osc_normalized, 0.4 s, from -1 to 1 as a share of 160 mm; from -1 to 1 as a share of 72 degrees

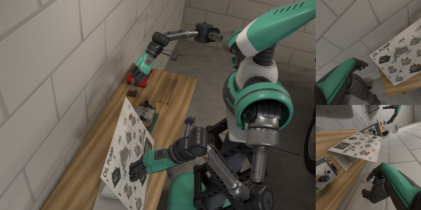R 502 -93 262, 49 0 -87, 4 100 2, 15, tips 15 26 124, 15 68 125, 6 43 74, -10 40 66, -21 39 59. L 373 465 342, 0 0 -100, -100 0 0, 96, tips 15 12 123, 21 -106 124, 4 -106 125, -13 -107 122, -28 -104 102. Base. Camera 390 1023 1132, 0 -74 -67, -99 -9 11

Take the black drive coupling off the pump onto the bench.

[-0.253, -0.060, -0.021, 0.027, 0.276, -0.068, 0.71, 0.000, 0.000, 0.000, 0.000, 0.000, 0.000, 0.000, 0.000, 0.000, 0.000, 0.000, 0.000, 0.000, 0.000, 0.000, 0.000, 0.000, 0.000, 0.000, 0.000, 0.000, -1.00, 0.000, 0.000, 0.000, 0.000, 0.000, 0.000, 0.000, 0.000, 0.000, 0.000, 0.000, 0.000, 0.000, 0.000, 0.000, 0.000, 0.000, 0.000]
